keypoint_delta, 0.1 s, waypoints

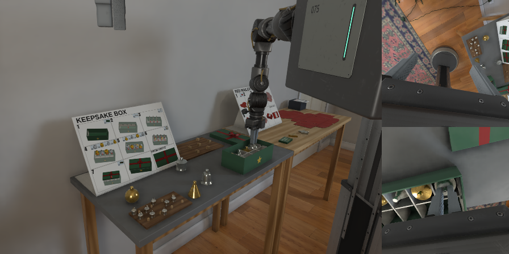R 326 468 1236, 0 100 0, 71 0 70, 11. L -126 -27 460, -1 100 0, -8 0 100, 110. Base. Camera 546, 1 31 95, 100 -3 0

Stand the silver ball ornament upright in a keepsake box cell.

R501514499508499508492499493 L500500499501499500501499500 B500500500
